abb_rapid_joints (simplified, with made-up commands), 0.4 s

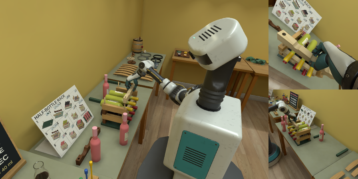R joints 32 52 76 64 -80 -28, 509 -537 272, -2 1 -100, 95 31 -1, 18, tips 15 29 124, 21 63 125, 4 62 125, -12 60 122, -28 60 109. Torso joints 441. Base. Camera 4 480 902, 37 -79 -48, -88 -46 7
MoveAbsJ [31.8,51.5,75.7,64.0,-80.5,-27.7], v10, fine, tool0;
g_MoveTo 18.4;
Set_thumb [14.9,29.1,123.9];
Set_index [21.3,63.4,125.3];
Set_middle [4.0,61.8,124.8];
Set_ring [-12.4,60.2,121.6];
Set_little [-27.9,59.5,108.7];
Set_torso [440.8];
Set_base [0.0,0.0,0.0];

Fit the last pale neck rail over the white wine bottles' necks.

MoveAbsJ [31.1,51.2,75.6,63.6,-79.6,-27.8], v20, fine, tool0;
g_MoveTo 3.4;
Set_thumb [15.8,54.0,115.0];
Set_index [20.7,49.2,120.2];
Set_middle [4.4,53.5,121.5];
Set_ring [-12.2,56.1,120.4];
Set_little [-27.8,59.5,108.8];
